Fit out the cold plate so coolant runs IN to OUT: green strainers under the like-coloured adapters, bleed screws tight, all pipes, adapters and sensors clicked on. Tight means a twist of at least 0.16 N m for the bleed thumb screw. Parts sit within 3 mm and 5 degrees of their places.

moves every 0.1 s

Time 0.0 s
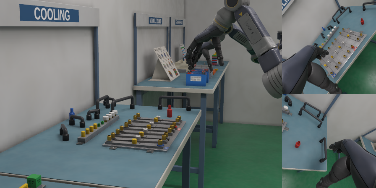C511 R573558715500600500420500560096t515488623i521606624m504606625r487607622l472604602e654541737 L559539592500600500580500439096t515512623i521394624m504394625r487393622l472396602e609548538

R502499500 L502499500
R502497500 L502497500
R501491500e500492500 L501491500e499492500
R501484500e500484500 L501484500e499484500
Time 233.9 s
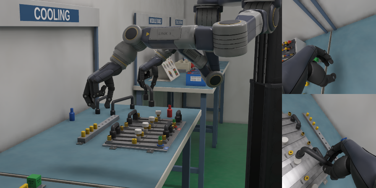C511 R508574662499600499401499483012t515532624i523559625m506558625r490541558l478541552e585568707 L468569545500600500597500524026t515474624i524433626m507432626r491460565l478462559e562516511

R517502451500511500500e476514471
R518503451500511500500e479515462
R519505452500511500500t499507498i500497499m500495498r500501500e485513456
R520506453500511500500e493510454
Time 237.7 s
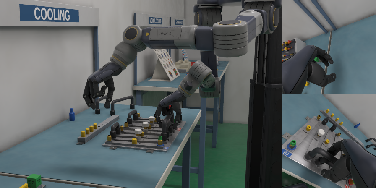C511 R526601606499600500404499527037t514521624i524573625m507573625r490541560l478540556e577575669 L468569545500600500597500524026t515474624i524433626m507432626r491460565l478462559e562516511

R500514501500500500500r500500502
R502518501r499499504
R502518501r499499506l501500502
R502516500r500499508
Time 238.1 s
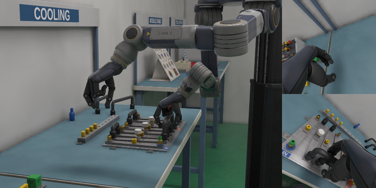C511 R526602606498600502404498527038t514520625i524573625m507573625r490542558l478540558e577575669 L468569545500600499597500524026t515474624i524433626m507432626r491460565l478462559e561516511

R502509500r500499509
R503501501l500499501
R502492508r500499509
R501483517r500500509l501499501
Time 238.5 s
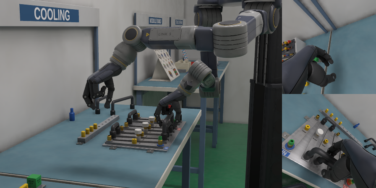C511 R526600607499600502404499527038t514520625i524573625m507573625r490540566l478539559e577575669 L468569545500600500597500524026t515474624i524433626m507432626r491460565l478462559e561516511

R502481519r500500503
R503487516r500500499
R502494509r500500498
Rr500500498
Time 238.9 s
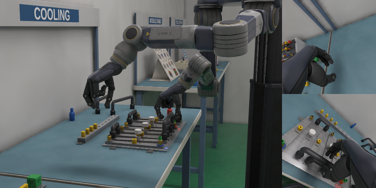C511 R527595613499600500404499526038t514520625i524573625m507573625r490540568l479539560e576576674 L468569545500600500597500524026t515474624i524433626m507432626r491460565l478462559e562516511

Rr500500498
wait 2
Rr500500499
hold
R501500502
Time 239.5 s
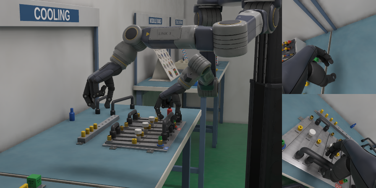C511 R527595613499600500404499526038t514520625i524573625m507573625r490540566l479539560e576575674 L468569545500600500597500524026t515474624i524433626m507432626r491460565l478462559e562516511

hold
hold
hold
Rt501506500i500496500m500495500
hold
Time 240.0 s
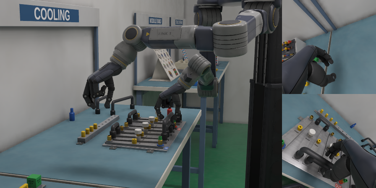C511 R527595613499600500404499526033t515523625i524571625m507571625r490540566l479539560e576575674 L468569545500600500597500524026t515474624i524433626m507432626r491460565l478462559e562516511

Rt500505500i500496500m500495500
Rt500505500i500496500m500495500
Rt500504500i500496500m500495500
Rt500505500i500496500m500495500
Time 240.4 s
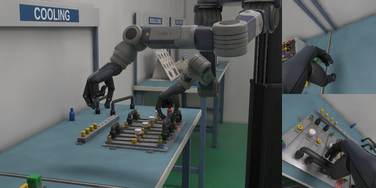C511 R527595613499600500404499526021t515529625i524566625m507564625r490540566l479539560e576575674 L468569545500600500597500524026t515474624i524433626m507432626r491460565l478462559e562516511

Rt500504500i500496500m500494500
Rt500504500i500496500m500494500
Ri500496500m500494500
Rt500500499i500496500m500499499
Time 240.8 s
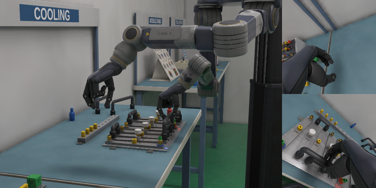C511 R527595613499600500404499526014t515531625i524562625m507559626r490540566l479539560e576575674 L468569545500600500597500524026t515474624i524433626m507432626r491460565l478462559e562516511

Ri500496500
Ri500495500
Ri500495500
Rt500505499i499499499m499497499l500500499
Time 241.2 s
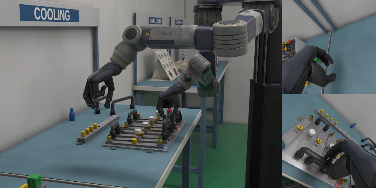C511 R527595613499600500404499527014t515530624i524558626m507560625r490540566l479539560e576575674 L468569545500600500597500524026t515474624i524433626m507432626r491460565l478462559e562516511

Rt501511497i499497498m499495498r500500497l500500498
Rt501515496i498495497m499493497l501500497
R501499501i499494498r500500497
R501497501t501512496r500500497l501500497
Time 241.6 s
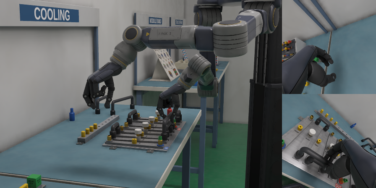C511 R527595613499600500404499526011t515533624i524559625m506559625r490540563l479539557e576575674 L468569545500600500597500524026t515474624i524433626m507432626r491460565l478462559e562516511

R501496501r500500497
Ri499493498r500500497l500500498
Rr500500497l500500498
hold
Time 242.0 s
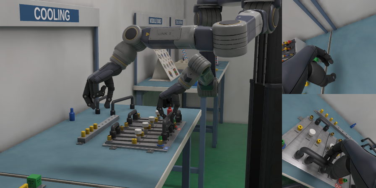C511 R527595613499600501404499526011t515533624i524559625m506559625r490540559l479539554e576576674 L468569545500600500597500524026t515474624i524433626m507432626r491460565l478462559e562516511

Rr500501497l500501498
Rt500506499i499497499m500497499r500500499l500500499
Rt499500500i499500500m500499500r500500501l500500501
Rt500499500i500502500m500501500
Rt500498500i500503500m500503500
